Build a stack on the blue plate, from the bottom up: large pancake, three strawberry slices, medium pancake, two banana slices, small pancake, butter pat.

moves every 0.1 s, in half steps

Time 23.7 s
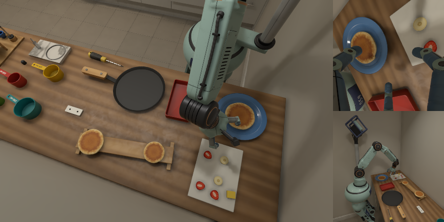C567 R542655297541591508411542482103t500437647i550529646m449529647e532539353

R489504469495500521500t500507500i489494500m510494500
R491506470495500521500t500508500i489494499m510494500
R491506470495500521500t500509500i490494495m510494497
R491506470495500521500t500509500i490494491m510494493
R491506470495500521500t500509500i489493488m511494488
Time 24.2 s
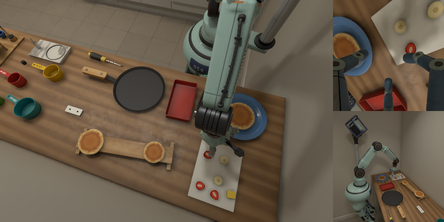C567 R539657289523597505405523481069t500450647i532519640m466520642e536540351

R489508469494500520500t500511497i495497494m510494489
R489510469495500521500t500512492i497498495m504498494
R489512469495500521500t500512489i498499498m503498497
R489516469494500520500t500511490i501500500m499500500
R490518473496500515500t500509498i494497497m506496497
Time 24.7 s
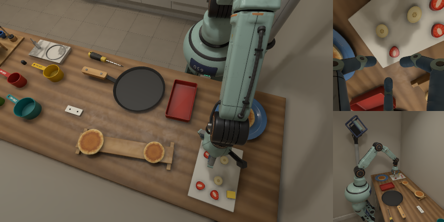C567 R535661280505600501402505480047t500468635i528516634m473515633e540543347

R492520480497500511500t500497503i499499499m501500499
R496516487498500507500t500498500
R499508493t500501496
Rt500505496i494496497m506496497
Rt500500499i500501500m500500501
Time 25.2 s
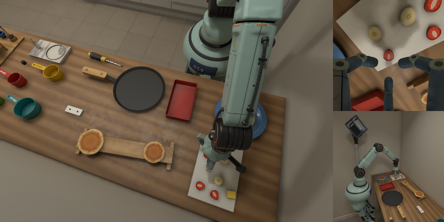C567 R534663278501600500402501480042t500470634i525514632m475514631e540546344

Rt500501498i498499499m502499499
R499506501t500500499i503502502m497502502
R499514501
R499528501
R497540503
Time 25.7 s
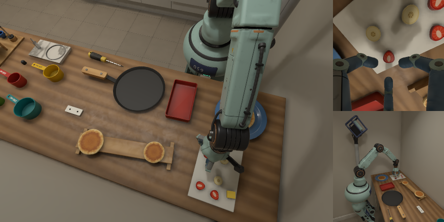C567 R534667278501600500402501480043t500470633i525515633m475515633e540547343

R497548503
R497546503
R499536501
R500524500
R500514500
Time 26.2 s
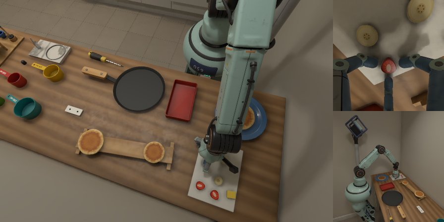C567 R533677279501600500402501480043t500470633i526515633m475515633e539552339

hold
hold
hold
R500500500
R500504500
R500506500
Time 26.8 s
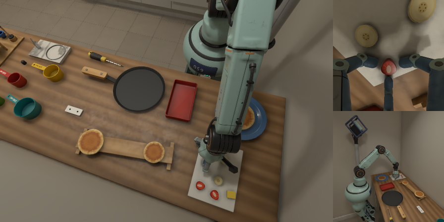C567 R533678279501600500402501480043t500470633i526515633m475515633e539553338

R500506500
R500506500
R500500500
Rm499500500
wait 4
Rt500509500i493496500m507496500
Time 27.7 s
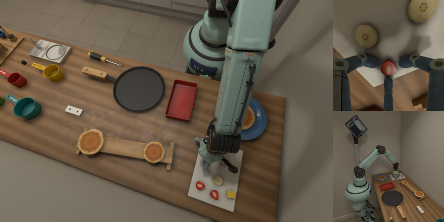C567 R533679279501600500402501480043t500471633i526515633m474515632e539553338

Rt500512500i490494500m510494500
Rt500508500i493496500m508496500
Rt500499499i499499499m501500499
Rt500499499i499499499m500500499
hold
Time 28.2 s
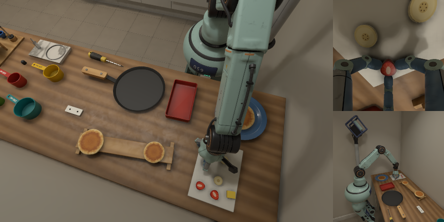C567 R533679279501600500402501480028t500478632i519511632m481511632e539553338

hold
R500494500t500501500
R500486500501500501500m501500500
R503472503
R507460507t500501500
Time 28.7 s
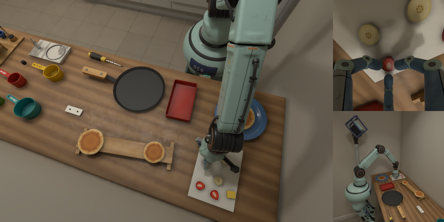C567 R534674279500600500402500480026t500479632i518510632m482511632e540551339

R520446517i499500500
R524450522
R514474512i499499500m501499500
R503496503501500499500
R499502499i500500501
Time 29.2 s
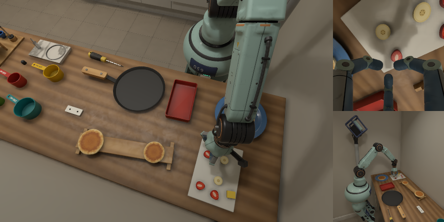C567 R537667282500600501402500480024t500480632i517509632m483510632e542545345

Rt500501500i499500500
Ri499500500m500500501
Ri498499499m501500500
R499500499i499499499
R492500491t500497500i502501500m498501500
R486500486499500501500t500492501i508504501m493504501
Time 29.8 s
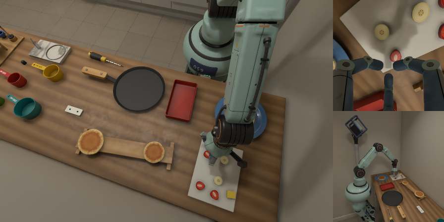C567 R536666281500600501402501480023t500480632i516509632m483510632e541545345

R485500484t500490501i510506501m491505501
R486500486
R492500491
hold
R500500500
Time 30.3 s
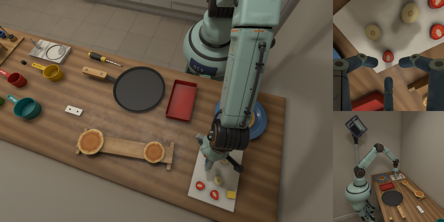C567 R533667279500600500402500480044t500470633i526515633m474515633e540547343

hold
R500502500
R500510500
R500520500
R500530503500500497500
R500536503
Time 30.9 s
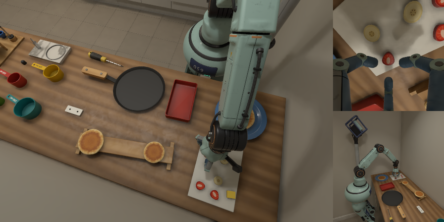C567 R533670279500600500402500480044t500470633i526515633m474515633e540549342

R500536500
R500532500
R500522500
R500512500
hold
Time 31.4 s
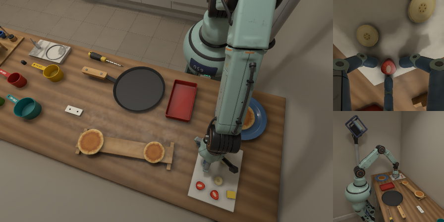C567 R533678279501600500402501480044t500470633i526515633m474515633e539553338

hold
R501500501
R501502501
R500506500
R500508500
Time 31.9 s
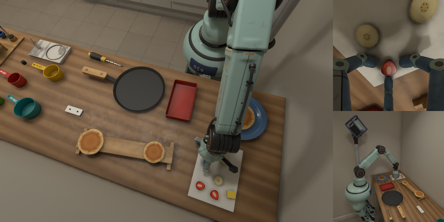C567 R534679279501600500402501480044t500470633i526515633m474515633e539553338

R500506500
R500500500
Rt500500499
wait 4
Rt500512500i491495500m509495500
Ri490494500m510494500
Rt500501500i499499499m501499499
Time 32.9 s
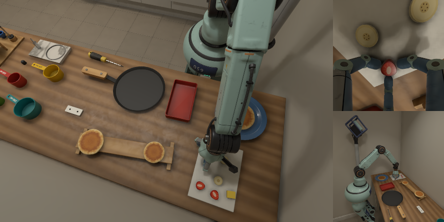C567 R534679279501600500402501480029t500479632i520512633m480512633e539553338

Rt500499500i499499499m501499499
Rm501500499
Rt500502500i498499500
hold
Rt500505500i496498501m503498501
Rt500502500i498499500m501499501
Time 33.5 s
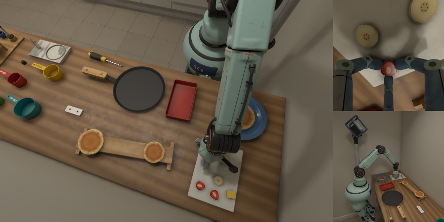C567 R534679279501600500402501480025t500480633i518510633m482511633e539553338

Rm501499499
Rt500501499i498499499m502499499
hold
hold
R500494500
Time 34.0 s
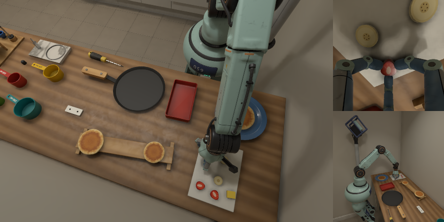C567 R534679279501600500402501480025t500480632i518510633m482510632e539553338

R500486500
R503472503
R507460507
R520446517
R532440530
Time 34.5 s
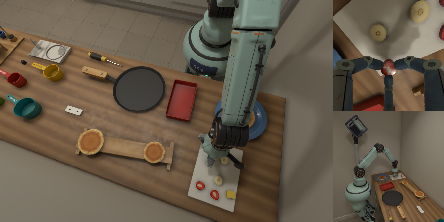C567 R537668282501600500402501480025t500480632i518510633m482510633e541547343

R552446547
R568456565
R582470576501500501500
R588486582
R589496583
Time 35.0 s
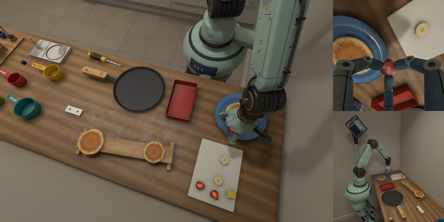C567 R557659301500600499402500480025t500480632i518510633m482510632e550534358

R588502582
R580504573
R568506565
R554510553
R545510540501502499500
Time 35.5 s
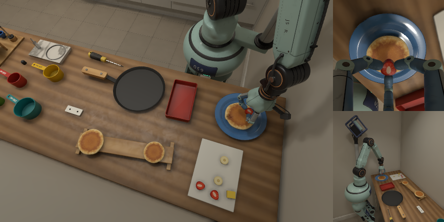C567 R576661318500600500402500480025t500480632i518510633m482510632e558529366

R531510529
R520510517
R508506509
hold
hold
hold
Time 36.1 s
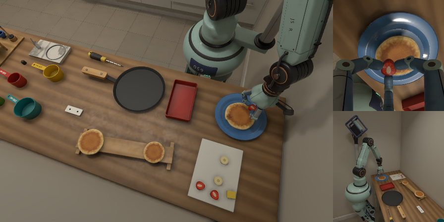C567 R579663322500600500402500481025t500480632i518510633m482510632e560529367

R500512497
R500526497
R500538497
R500546500
R500544500
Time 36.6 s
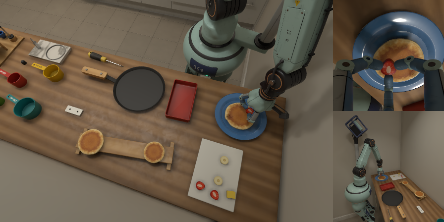C567 R579670321500600501402500481025t500480632i518510633m482510632e562533360

R500536500
R500524500
R500514500
hold
hold
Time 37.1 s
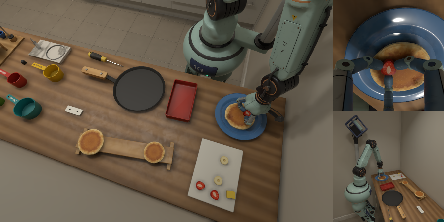C567 R579676321500600500402500481025t500480632i518510633m482510632e563536356

hold
Rt500500499i499499499m501499499
Rt500496500i503502500m497502500
R500498500t500492500i507504500m493504500
R500496500t500491500i507504500m492504500
R499488499t500494500m494503500
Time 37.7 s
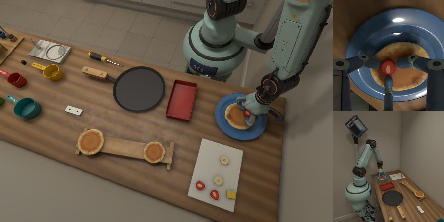C567 R579676321500600500402500481040t500471632i524514633m476514632e563536356

R497480497i503502500
R492464491500498500500
R483452480500496500500
R468446459500494500500
R451450439500490500500
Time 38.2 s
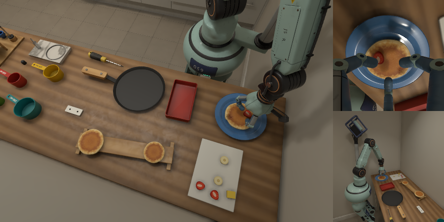C567 R574664315501600500403500477044t500470632i526515633m474515632e559531362

R437460419500488500500
R426470404499486501500
R421482398500484503500
R419490397500484503500
R419496397499484501500
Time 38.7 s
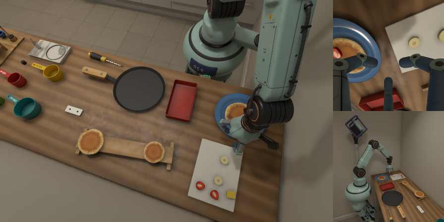C567 R553658288500600500407500464044t500470632i526515633m474515632e550536354

R421498396499484501500
R421502398499486501500
R422506400499486501500
R426510404499486501500
R433514414499488501500
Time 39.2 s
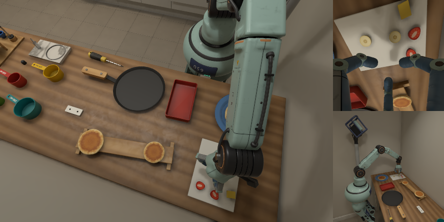C567 R532659261500600501413501451044t500470632i526515633m474515632e541553338

R447516431499492501500
R461518449
R474518464497498500500
R483516477497498500500
R493508490
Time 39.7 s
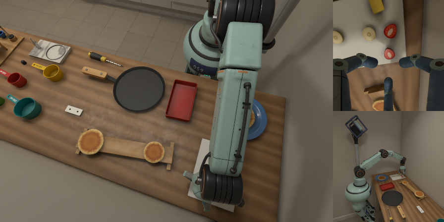C567 R524663251500600500414500448044t500470632i526515633m474515632e536567330

hold
hold
R501516499
R501532499
R500548500
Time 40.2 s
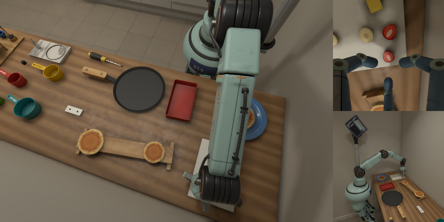C567 R524667250500600500414500448044t500470632i526515633m474515632e536569329

R499554501
R499552501501500499500
R499540499
R500528500
R500516500
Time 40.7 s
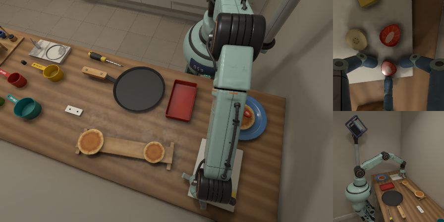C567 R523678250501600501414501448044t500470632i526515633m474515632e535575326

hold
hold
Rt500504500i495497500m505498500
Rt500510500i490494500m510494500
Rt500511500i490494500m510494500
Rt500501500i500500499m500500499
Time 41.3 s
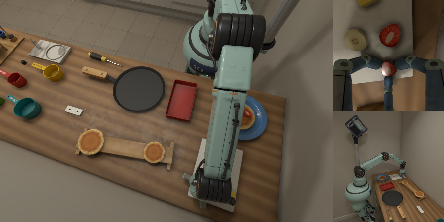C567 R523679250501600500414501448030t500476632i520511632m480511632e535575326

Rt500500499i500500499m499501499
Rt500501499m500500499
hold
hold
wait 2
R500494500
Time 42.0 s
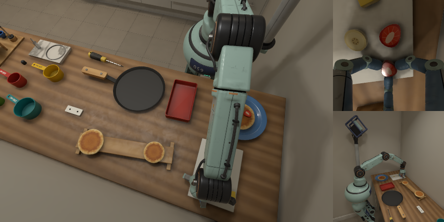C567 R523679250501600500414501448028t500478632i519511632m481511632e535576325

R501484501
R503470506
R508456514501500501500
R518444530
R530440549
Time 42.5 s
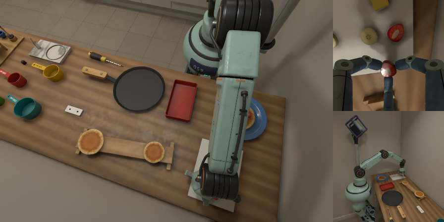C567 R525669254500600501414500448028t500479632i519511632m481511632e537567329

R544448574500500500500
R557458596
R566470611
R571484618
R569494617
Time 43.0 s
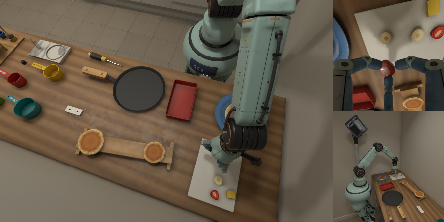C567 R541660280500600500414499448028t500479632i519511632m481511632e544542347

R568498618
R569502620
R569504617
R562506604
R553506588
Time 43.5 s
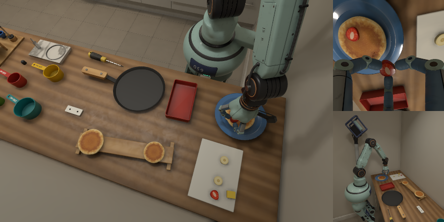C567 R560660311500600500414499448028t500479632i519511632m481511632e551530364

R541508571500500500500
R533510557
R524510539
R514508526
R507504513
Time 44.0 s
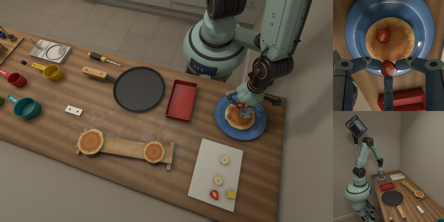C567 R568663325499600499414499448028t500479632i519511632m481511632e555527370

R503502503501500499500
hold
hold
R500510500
R500524500
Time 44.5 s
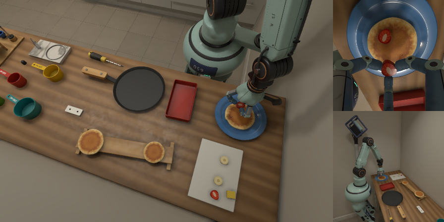C567 R568664325500600500414500448028t500479632i519511632m481511632e555527369

R500538500
R499546499
R499544501
R500536500
R500524500500500500500
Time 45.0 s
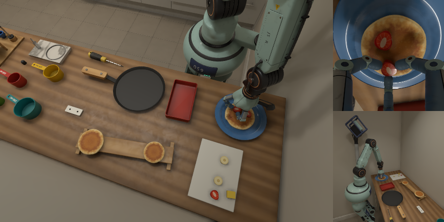C567 R568674325500600500414500448028t500479632i519511632m481511632e557533359

R500512500
R500504500
hold
R500500500
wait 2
Rt500498500i501500500m499501500
Rt500494501i504502501m496503501
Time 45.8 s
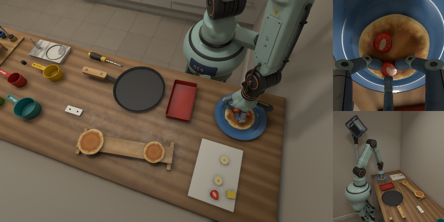C567 R568676325500600500414500448028t500478632i519511632m481511632e557534358

R500498500t500492501i506504501m494504501
R500496500i506503501m494503501
R500490500t500497500i504502500
R499480499
R494466489
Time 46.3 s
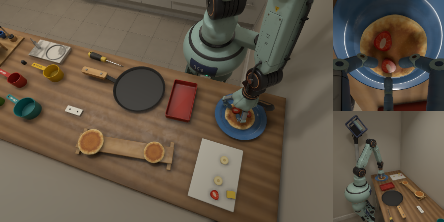C567 R568674325500600500414500448043t500470633i526515632m474515633e557533360

R490452476
R482448453
R474450428
R465460406
R459472392
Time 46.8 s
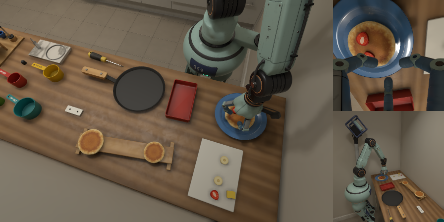C567 R562661310500600500414500448044t500470633i526515632m474515633e552530363

R456482381
R455490379
R454494381
R454498381
R455504379
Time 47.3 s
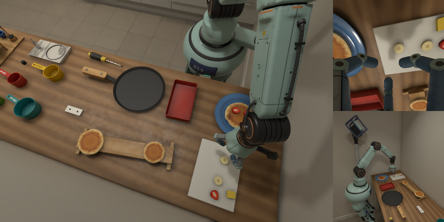C567 R549658277500600501414501448044t500470633i526515632m474515633e548543346

R456508381
R459510392
R463512405
R470516420497500500500
R478520437
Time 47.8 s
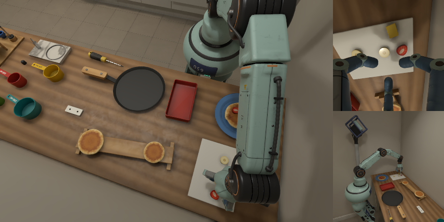C567 R539660250500600501414501448044t500470633i526515632m474515633e543565329

R485518456
R490514473
R496508490
hold
R500500500
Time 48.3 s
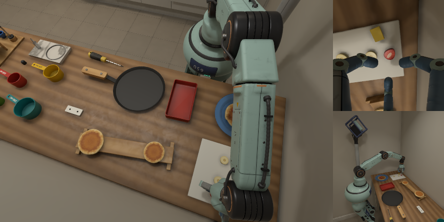C567 R536663243500600500414500448044t500470633i526515632m474515633e542574325

hold
R500502500
R500514497
R500530497
R499546499
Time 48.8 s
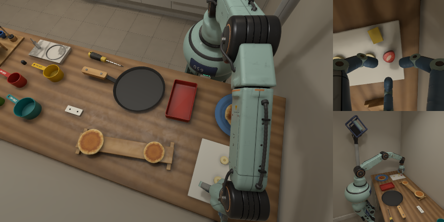C567 R536668243500600500414500448044t500470633i526515632m474515633e542576324

R497554497
R499550499
R500540500
R500526500
R499514499
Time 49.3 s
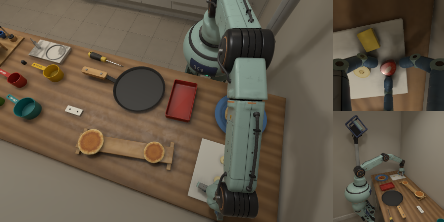C567 R536678243500600500414500448044t500470633i526515632m474515633e542582322

R500506500
hold
Rt500498501i499500500m501500500
Ri498499500
Rt500499500
R501502499501500499500t500501500m501499500
hold
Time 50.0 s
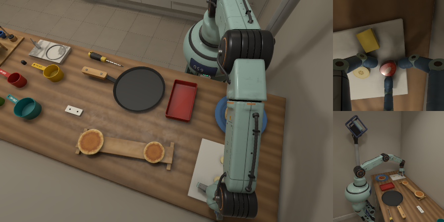C567 R536679242501600501414501448042t500470633i524514632m475514632e542583322

R500500500501500499500i501500500
hold
Rt500499500i502501501m499501501
hold
Ri502502501
Rm498501500
hold
R500500500t500510500i493496500m507496500
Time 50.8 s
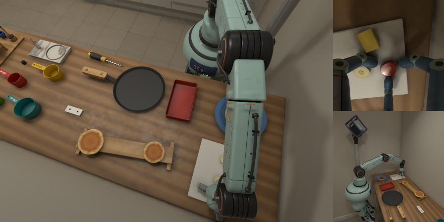C567 R536679242501600501414501448044t500470633i526515633m474515633e542583322

Rt500513500i490494500m510494500
Rt500505500i495497500m505497500
Rt500499499i499499499m501499499
Rt500499499i499499499m501500499
hold
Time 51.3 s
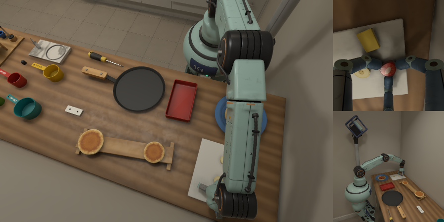C567 R536679242501600501414502448029t500478632i520511632m481511632e542583322

hold
Rt500501500
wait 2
R500494500
R501486501499500499500
R503472506
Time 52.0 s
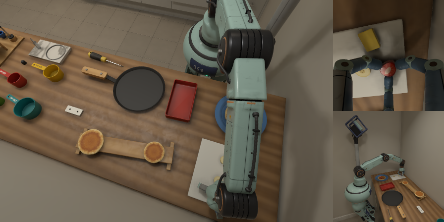C567 R536677243502600501414502448028t500478632i520511632m481511632e542582322

R504458513500502500500
R511448526500504500500
R522444543500506500500
R533446568501512501500
R543456590501514501500
